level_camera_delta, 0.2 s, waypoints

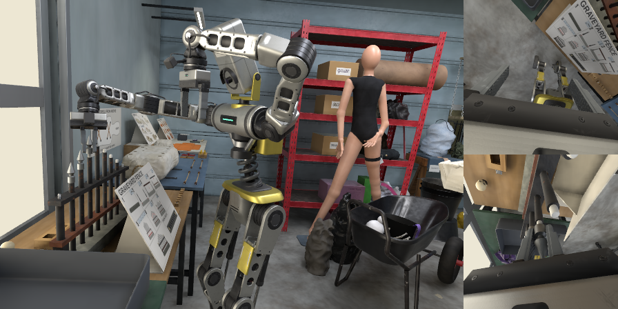R -467 182 960, 15 94 -31, 89 1 46, 20. L -113 35 857, 0 100 0, -55 0 84, 110. Base. Camera 541, 1 17 99, 100 -7 0

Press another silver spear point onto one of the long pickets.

R500505501500500500480 L500500500 B500500500
